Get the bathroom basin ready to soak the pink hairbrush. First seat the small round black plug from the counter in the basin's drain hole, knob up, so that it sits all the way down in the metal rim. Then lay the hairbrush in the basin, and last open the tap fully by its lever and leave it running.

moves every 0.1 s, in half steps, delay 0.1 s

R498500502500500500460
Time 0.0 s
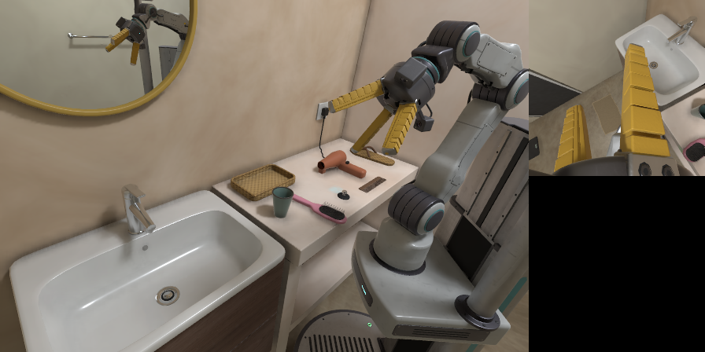C529 R542544365433566466456502590101e638525415

R494508513500504500460
R489520533502512498460
R482536558504520499500
R471548579508526497460
R467554592513528494460
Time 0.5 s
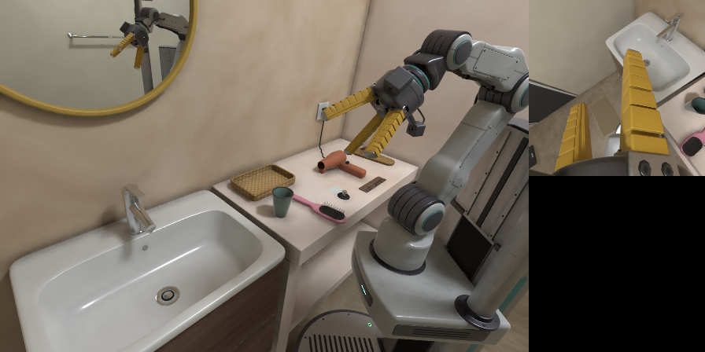C529 R540549373431567474465500594089e641526412

R468556600516530490462
R473558603516528490500
R481558606516528488500
R487556609514526486500
R493554610514524484500
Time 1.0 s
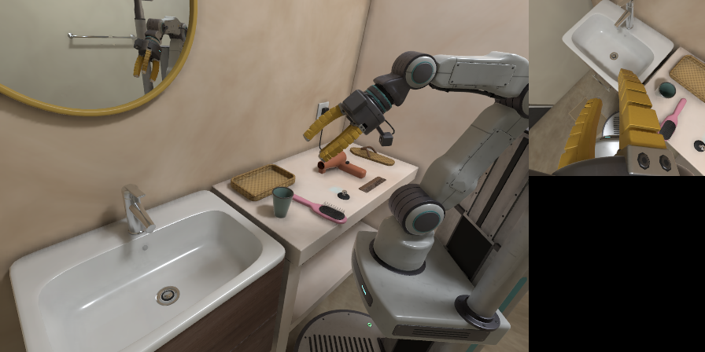C529 R533564398434575500489490599048e640524399

R500556611514524484500
R509556610512522484500
R517556609511520481500
R525554609509520479500
R532554605507520479500
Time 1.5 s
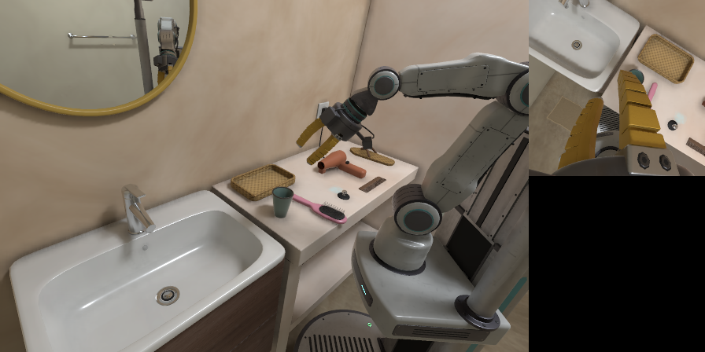C529 R535578424448583520506480598048e630520389

R538556602505518478500
R547556599503516478500
R553554596501516480500
R560554593499516482500
R566556590497516481500
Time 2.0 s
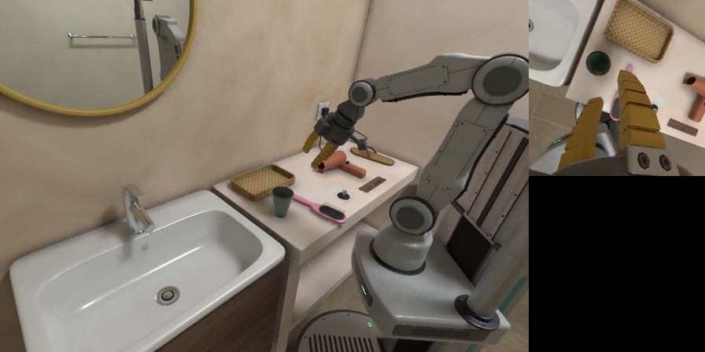C529 R546593448468591528516477596048e615517389

R571556585494516483500
R576556579494516485500
R583556572494516485500
R586556567494516487500
R587558559493518489500
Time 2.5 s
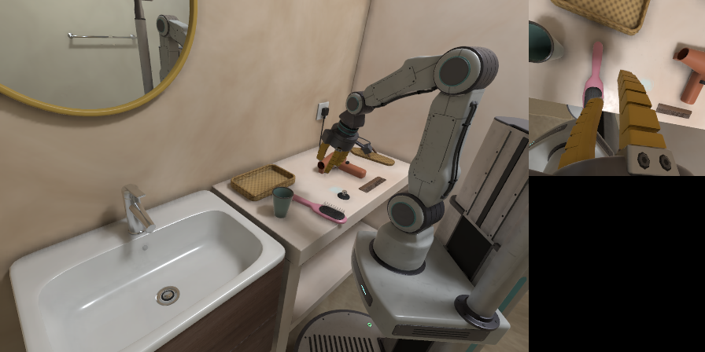C529 R564607467485595526527479594048e603516400

R588558553493518491500
R581554544493516493500
R570550534495514495500
R553544524497510495500
R538538515498508498500
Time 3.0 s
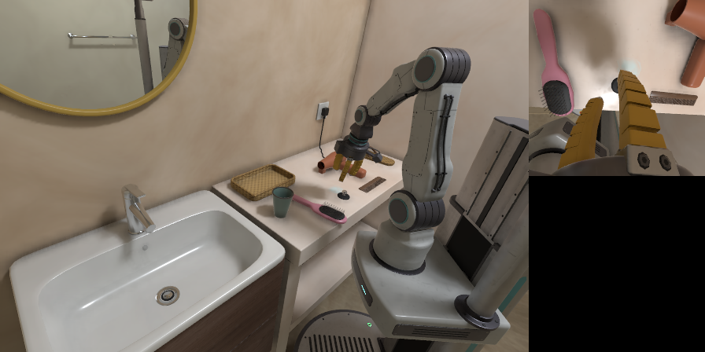C529 R583621478494598521539483591048e599518415

R523526509
hold
R504502501
hold
hold
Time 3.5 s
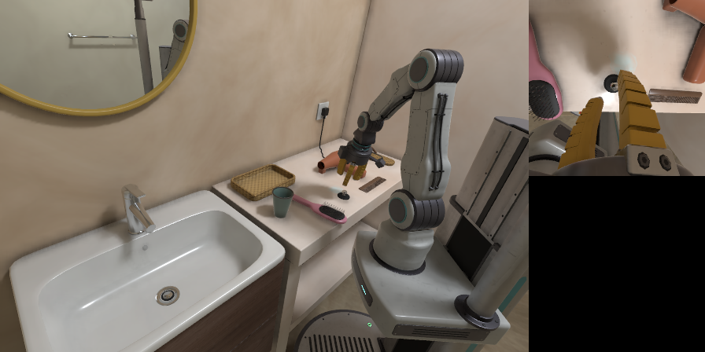C529 R587626479496598521541483590048e600519421

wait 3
R496500499
hold
hold
R498502502500500500486
R498516502
R500532502500502500500
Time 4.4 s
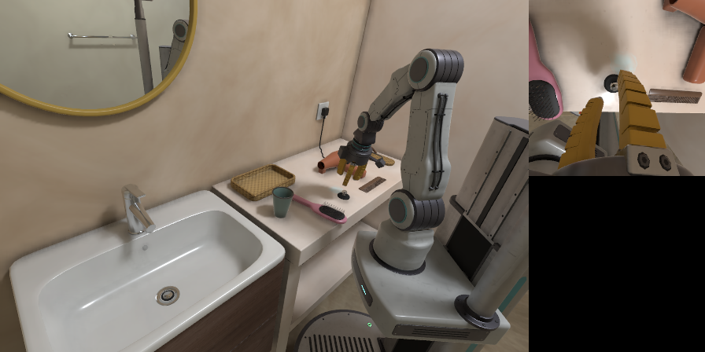C529 R587626479495598521541483590048e599519421

R502548502
R502556502
R500552502
R500542500
R500528500
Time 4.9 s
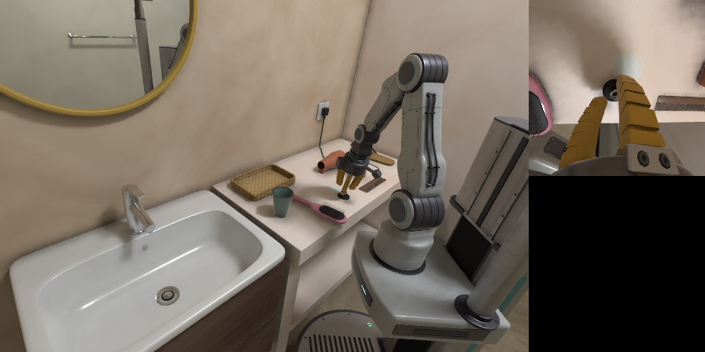C529 R588638480496598521542483589035e598523431

R498516500
R498508500
hold
hold
R500500500500500500465
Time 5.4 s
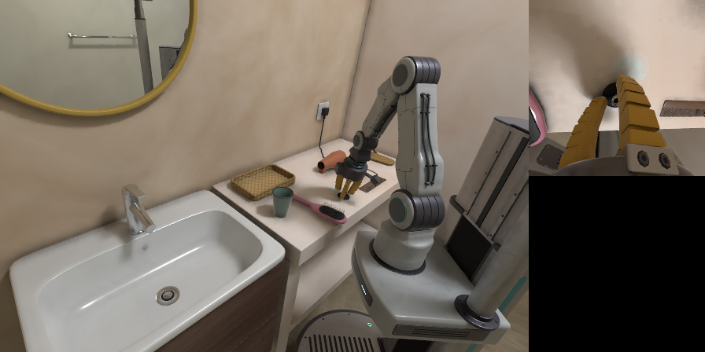C529 R588642480496598521542483589035e597525435

hold
hold
hold
hold
hold
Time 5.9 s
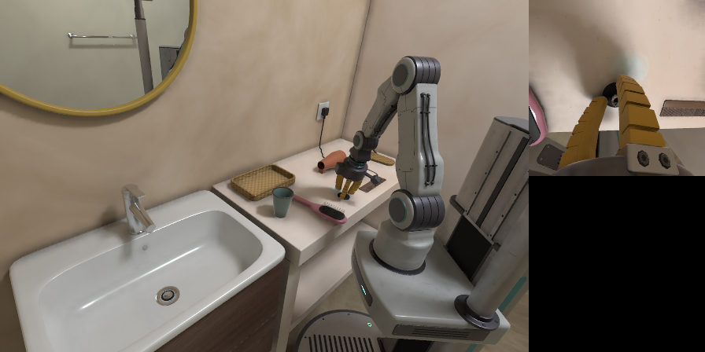C529 R588642480496598521542483589032e597525435

hold
hold
R496500499
R492486503
R483468506500496500500
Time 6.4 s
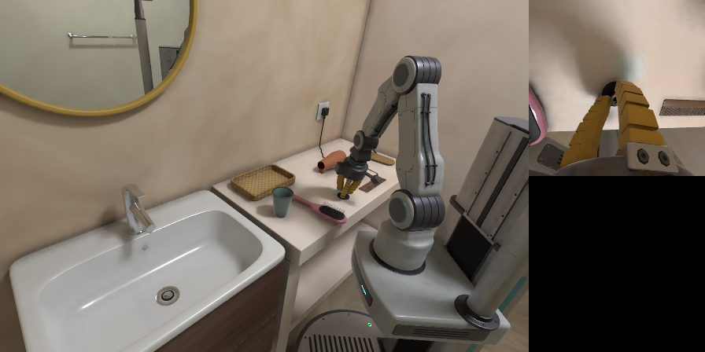C529 R588642480496598521542483589018e597525434

R460452513502488500500
R433446517504480501500
R408452519506474501500
R395462517508472503500
R385472510510470503500
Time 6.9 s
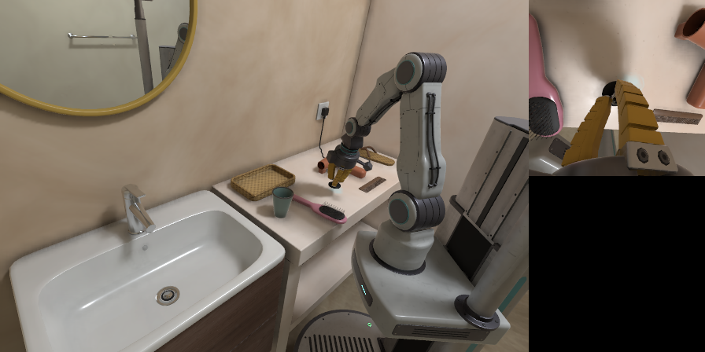C529 R575630483492597522530481593017e594522427

R381480501509470505500
R380486493509472505500
R381490487509472507500
R380492479509472507500
R381494471509472507500
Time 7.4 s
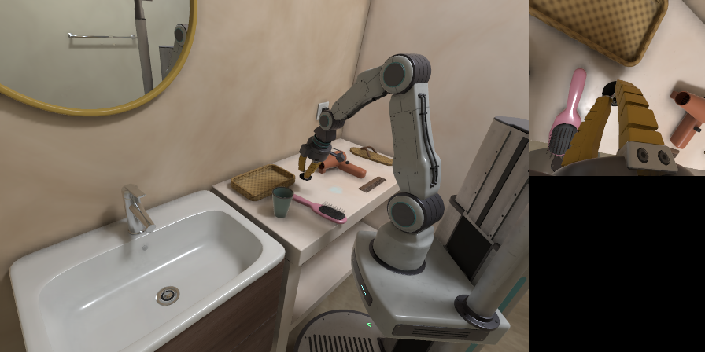C529 R546625484482595527505474596017e585524427

R384498463509474507500
R385500458509474509500
R388502452507474507500
R392502446505474507500
R395504441503474506500
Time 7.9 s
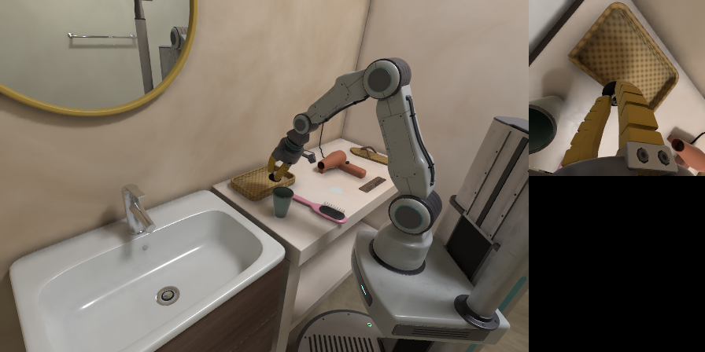C529 R517624476469591527483467593017e574527425

R398506435503476506500
R401510431501476504500
R405510426502476502500
R410512423502476502500
R414512419500478502500
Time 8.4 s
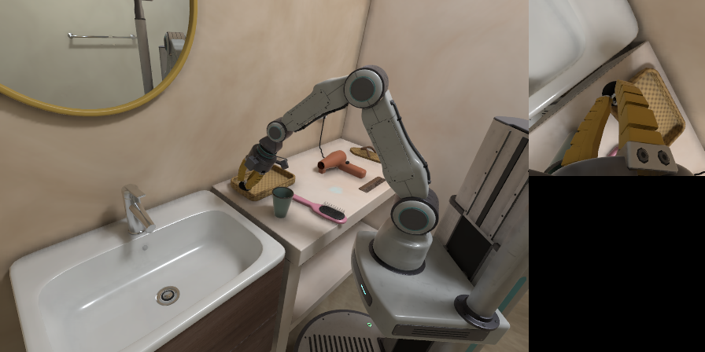C529 R491626459461589521464464586017e561532421

R421514414498478500500
R424516410498478498500
R428518409499478496500
R432518408499478496500
R437520404499478496500
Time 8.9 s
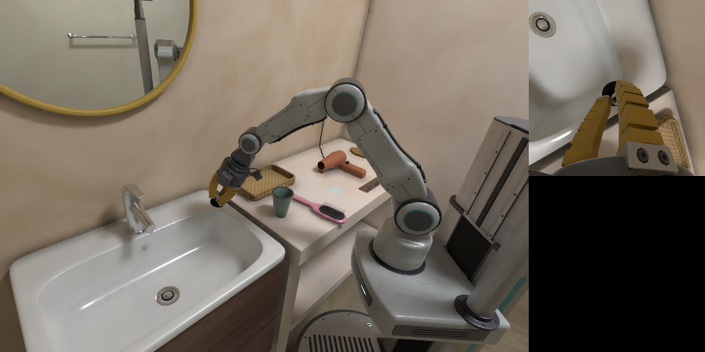C529 R469630438459590512447465577017e549539414

R441522403499480494500
R445526401499480494500
R449528402499480494500
R455530401499480492500
R458534399499482492500
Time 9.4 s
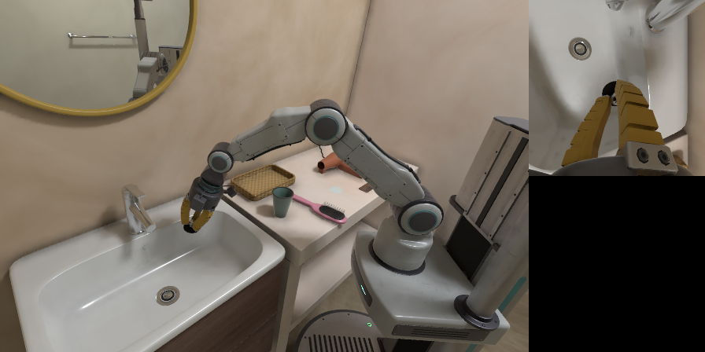C529 R454636412463593504431470565017e536551404

R462540400499482492500
R465546402499482494500
R468552411501484494500
R473560419501486494500
R478562438501490496500
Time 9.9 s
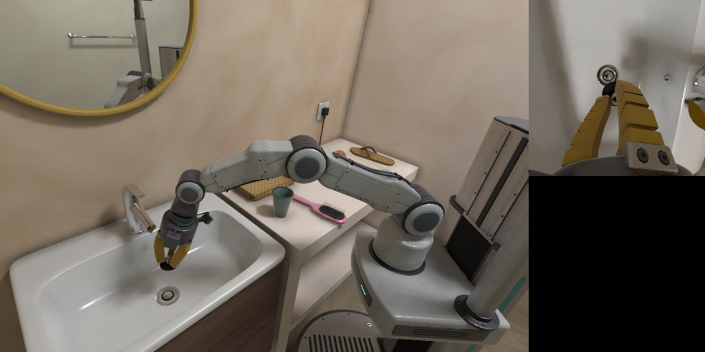C529 R444648387470595498419476553017e525571392

R484560459500494500500
R488550482
R493540493
R496520499500500500500
R498506502
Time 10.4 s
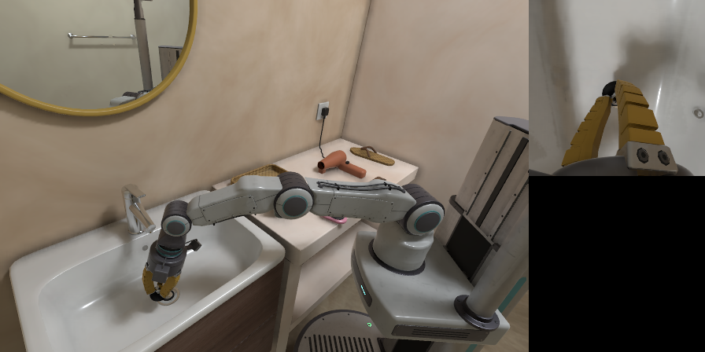C529 R440663377472596497416477549017e521590387

hold
hold
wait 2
R502498502
R504496503
hold
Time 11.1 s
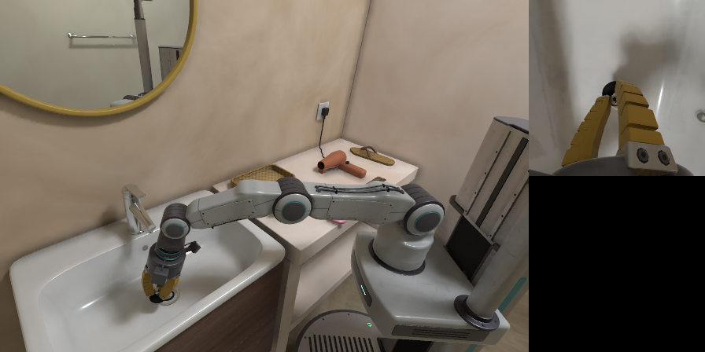C529 R439664377473596497415478549017e521592387

hold
R502498502
hold
R501500504
R504506513500502500500
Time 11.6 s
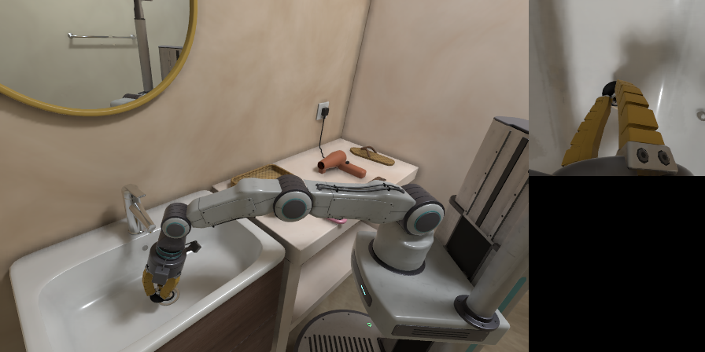C529 R440664377473596497415478549017e521591387

R507514525500504500500
R509522538500506500500
R510530542500506500500
R507532535500506502500
R505530523
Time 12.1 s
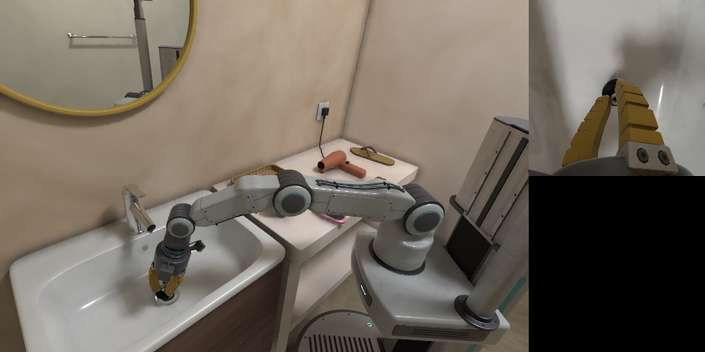C529 R441669384473596498417478552017e521589391

R504524513500502500500
R503518506
R502514502
R500512502
R500510502
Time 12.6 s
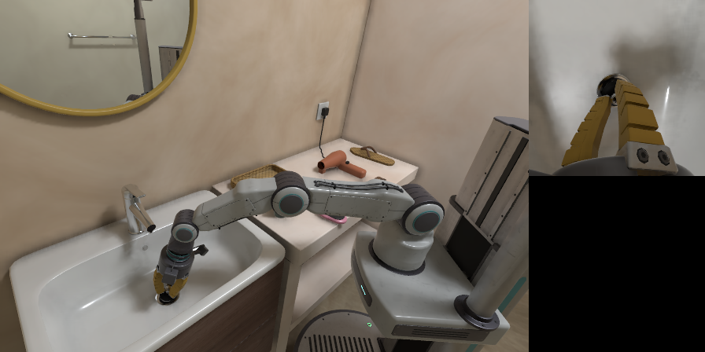C529 R442675387472596498418477553017e520591392

R500514502
R500522502
R500530502
R502538502
R504546503
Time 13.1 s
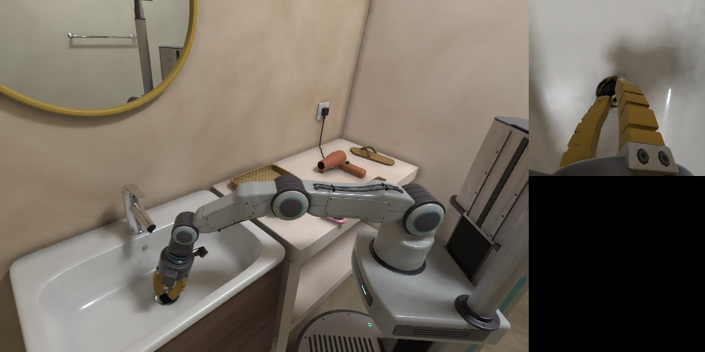C529 R441677387471596498419477553019e520594392

R504546501
R504546501
R506546501
hold
hold
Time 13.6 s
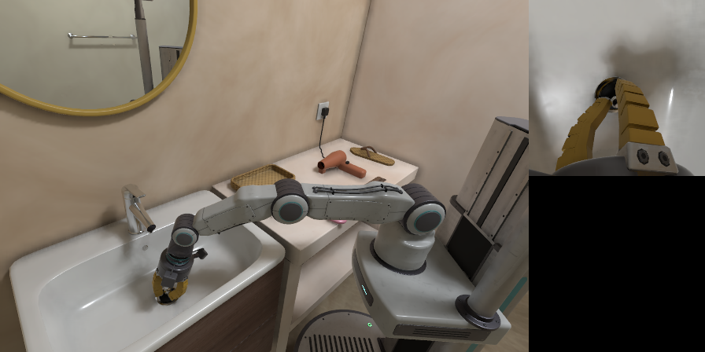C529 R441678387471596498419477554020e520597392

R506524501
R506508501
R504502501
R502500502
R502502500
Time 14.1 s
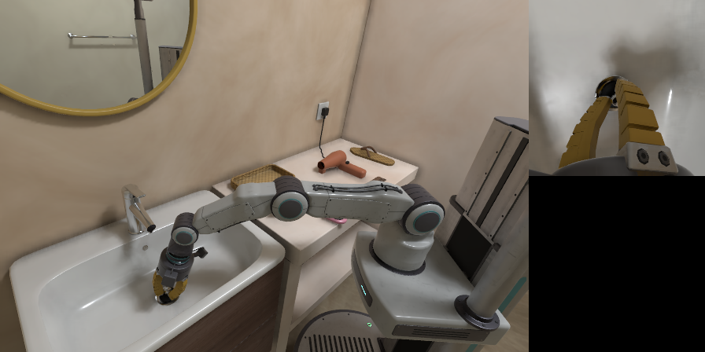C529 R441677387472596498418477553019e520594392

hold
hold
R500500502
hold
hold
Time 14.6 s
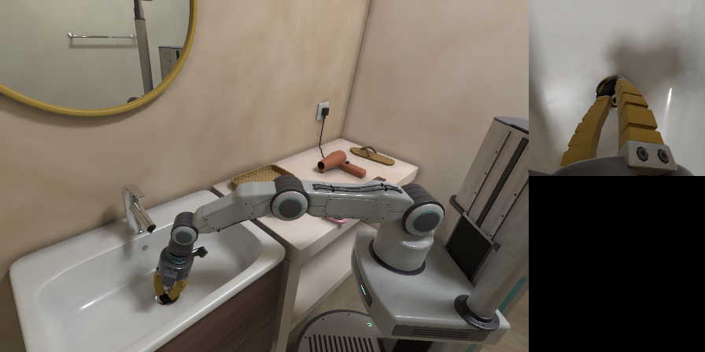C529 R441677387472596498418477553018e520594392

hold
R500500502
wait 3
R500500502500500500516
hold
hold
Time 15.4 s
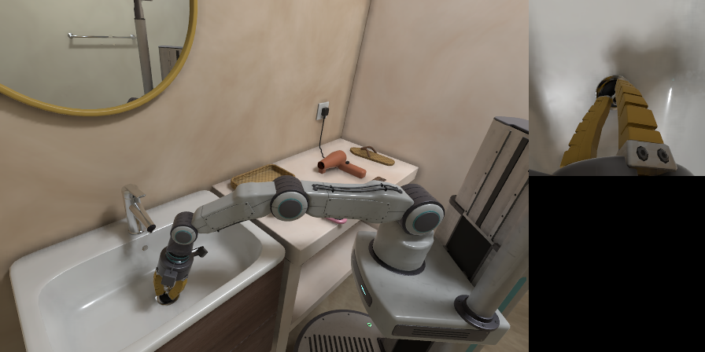C529 R441677387473596498418478553018e520594392

hold
hold
hold
hold
R504498501
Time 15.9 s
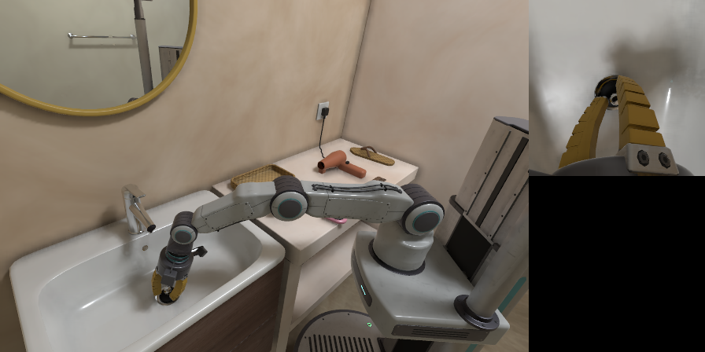C529 R441677387472596498418477553031e520594392

R504492501
R504484501
R504474501
R504476501
hold
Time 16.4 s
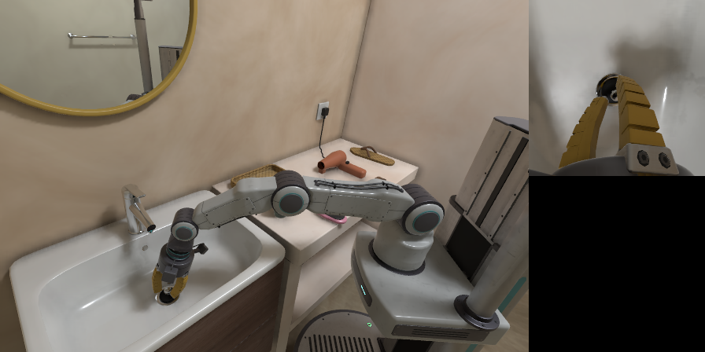C529 R442673387472596498418477553031e520591392

hold
hold
R502496500500502500532
R508478499
R514458500500502502500
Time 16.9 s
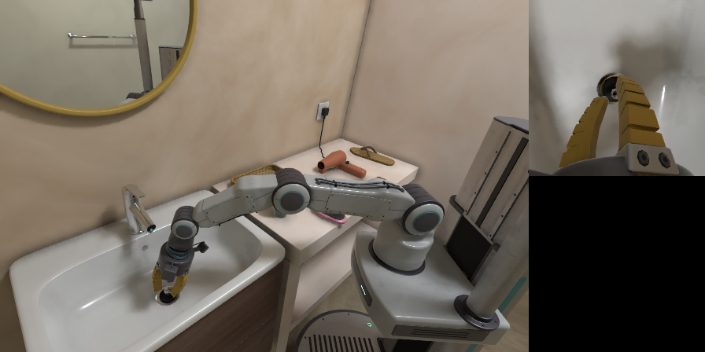C529 R442672387473596498419478554031e521589392

R523432511497506504500
R533418525497510506500
R538412544497516510500
R544416559496522512500
R547422569494526511500
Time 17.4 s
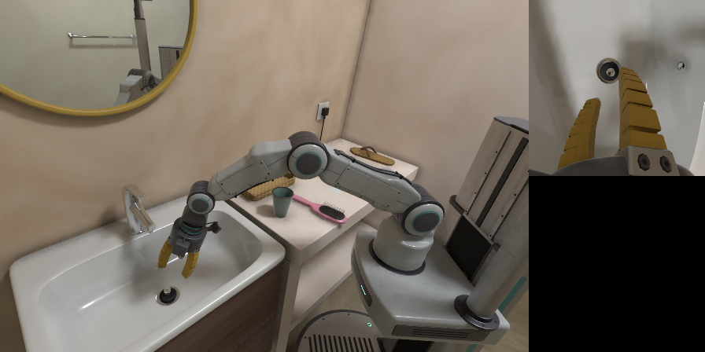C529 R450653393466594499426474562061e527566395

R548430575494528511500
R549436580494528511500
R553438580494530511500
R557442581494532511500
R559446583493532509500
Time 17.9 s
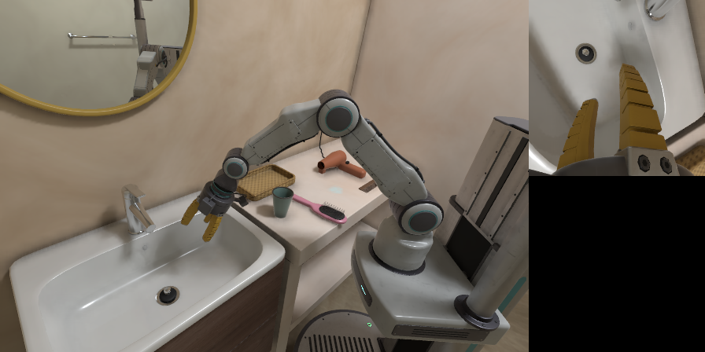C529 R463634413456590505448470580065e542543403

R561448583493534507500
R565450582493534505500
R569454580492534501500
R574456579490536497500
R576460575491536495500
